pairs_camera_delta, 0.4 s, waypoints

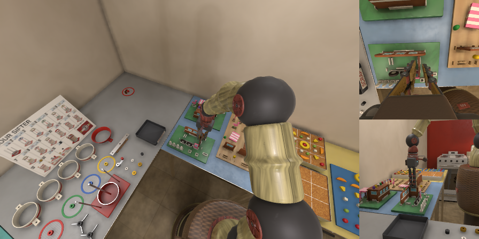R 143 110 942, 0 59 81, 90 35 -26, 20. Base. Camera 935, 0 -59 -81

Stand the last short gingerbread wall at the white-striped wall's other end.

position x=+30 y=-18 z=-36 rotation rx=+0.2 ry=-8.1 rz=-11.3 | base forward=+0 left=+0 turn_left=+0.0
